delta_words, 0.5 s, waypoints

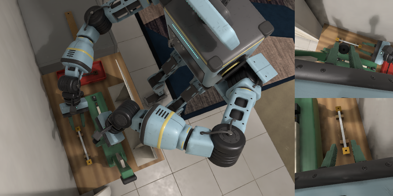R -168 1190 246, 13 72 -68, -91 -18 -37, 36. L -65 974 150, -47 84 -27, -47 3 88, 25. Base. Camera 1264, 12 94 31, 99 -12 0

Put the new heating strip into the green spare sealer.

R left 6 down 49 near 3 tipaway 0 L up 1 close 25 B500500500
